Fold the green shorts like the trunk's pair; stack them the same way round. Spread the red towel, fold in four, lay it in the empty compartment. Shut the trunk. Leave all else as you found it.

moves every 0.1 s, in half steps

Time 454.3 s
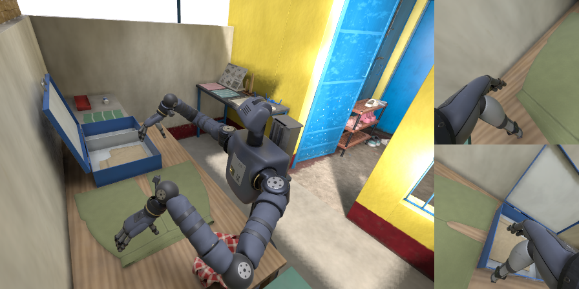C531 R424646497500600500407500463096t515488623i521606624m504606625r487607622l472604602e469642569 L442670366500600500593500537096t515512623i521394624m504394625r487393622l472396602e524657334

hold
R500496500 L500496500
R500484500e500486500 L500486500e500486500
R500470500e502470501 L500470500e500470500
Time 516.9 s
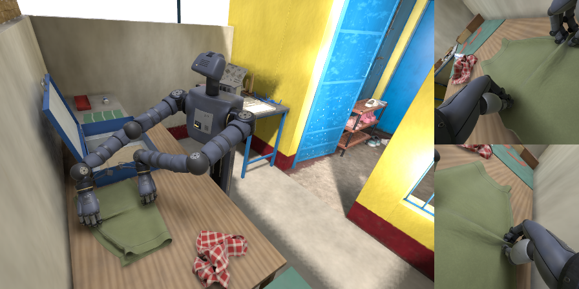C531 R384697403500600500551500414000t516546620i522561625m504562625r488555622l472557609e398635494 L426698432500600500461500592000t514453625i522449626m504453625r487453621l472451609e488632426

Lt505465482
hold
Li496519491
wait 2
R499500502 L501494498t503468483
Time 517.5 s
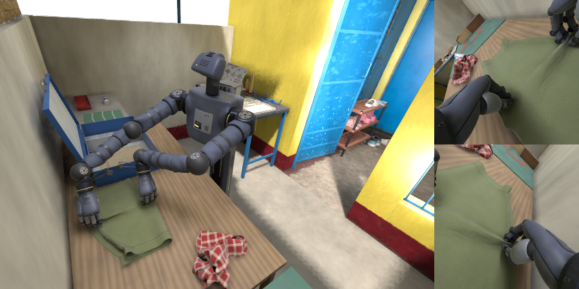C531 R384697403500600500551500414000t516546620i522561625m504562625r488555622l472557609e398635494 L426697432500600500461500592000t516452624i524448626m507453625r487453621l472451609e488632426

R499494502 L501486498t502478490i496514494m498506497r500499500l500499500
R500490500 L498482499t500502498i498501498m498495499r500493500l500493500
R500486500 L498482499t499505500i499501499m499496500r500495500l500496500
R500486500 L500488500t500512500i500493499m500489500r500492500l499489500
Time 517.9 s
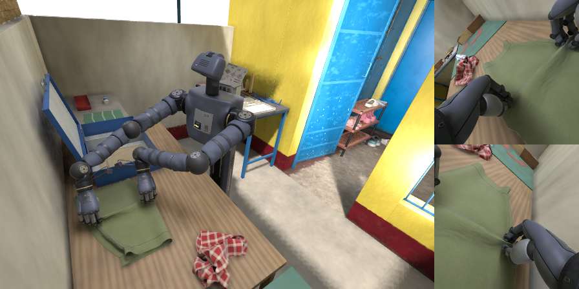C531 R383695404500600500551500414000t516546620i522561625m504562625r488555622l472557609e397634495 L426694431500600500461500592000t515455624i522446626m505450624r487448621l472446609e488630425

R500488500 L502494501t500507501i499499500m499494501r500496500l500496500
R501490498 L500496500t500513501i499491500m499488501r500492500l500490500
R500490500 L500496500t500505500i499498500m500496500r500495500l501497500
R500490500 L500496500t500511500i500490500m500489500r500491500l500490500
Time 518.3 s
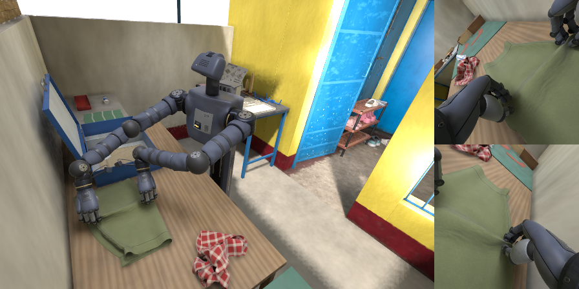C531 R384693404500600500551500414000t516546620i522561625m504562625r488555622l472557609e396634495 L426693431500600500461500592013t515467625i521440626m504439625r487440621l472437610e488629425

R500490500 Lt500502500i500498500m500498500r500496500l500498500
R500490500 L500496500t500509500i500491500m500491500r500490500l500492500
R500490500 Lt500502500i500498500m500498500r500496500l500497500
R500490500 L498498499t500509500i500491500m500491500r500491500l500491500
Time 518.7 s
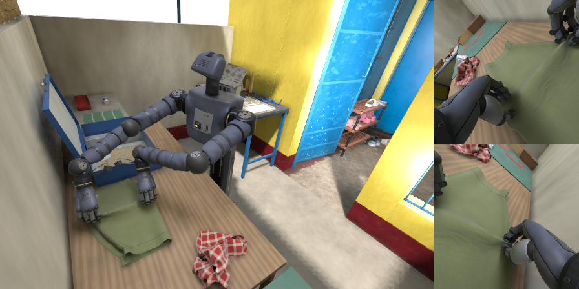C531 R384691404500600500551500414000t516546620i522561625m504562625r488555622l472557609e395633496 L426692431500600500461500592027t515474625i521432626m504432625r487431621l472430610e488629425

R502490501 L498498499t500502500i500498500m500498500r500498500l500498500
R501492502 Lt500509500i500492500m500492500r500492500l500492499
R501492502 L500496500t500502500i500498500m500499500r500498500l500498499
R500492500 Lt500508500i500492500m500492500r500492500l500492500
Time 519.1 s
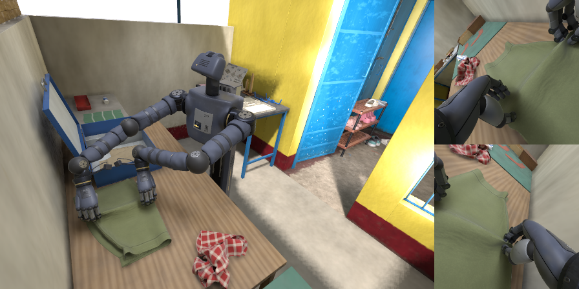C531 R384689404500600500551500414000t516546620i522561625m504562625r488555622l472557609e394632497 L425692431500600500461500592040t515480625i521426626m504426625r487425621l472423609e488629425

R500492500 Lt500502500i500498500m500498500r500498500l500498500
R502494501 Lt500508500i500492500m500492500r500493500l501492500
R502494501 L498498499t500502500i500498500m500498500r500498500l501498500
R500494500 Lt500508500i500493500m500493500r500493500l500493500
